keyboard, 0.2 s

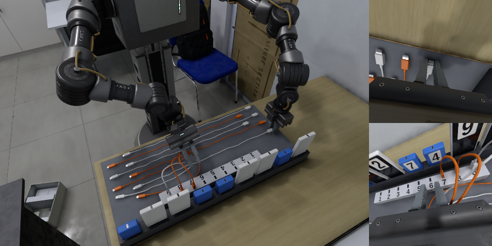R 2 674 432, 40 64 -65, -90 14 -41, 20. L 352 757 643, -1 100 1, 42 1 -91, 15. Base. Camera 1529, -3 74 67, 100 5 0

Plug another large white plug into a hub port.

R> d30 r10 w38 i3 l6 L> x15
